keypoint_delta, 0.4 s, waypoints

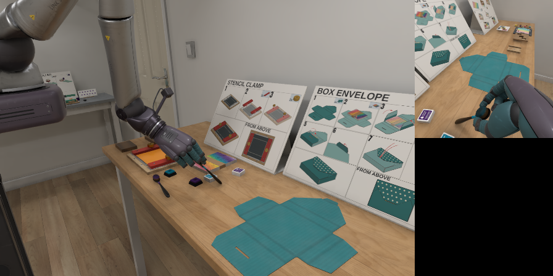R -47 309 736, 44 82 36, 63 0 -78, 9, tips 15 29 124, 15 62 125, 7 44 72, -10 40 65, -22 39 58. Base. Camera 419, -2 32 95, 100 8 0

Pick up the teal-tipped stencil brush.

R501495501504502490493502504t500505499i500497500m500500497r500501498l500500498 B500500500
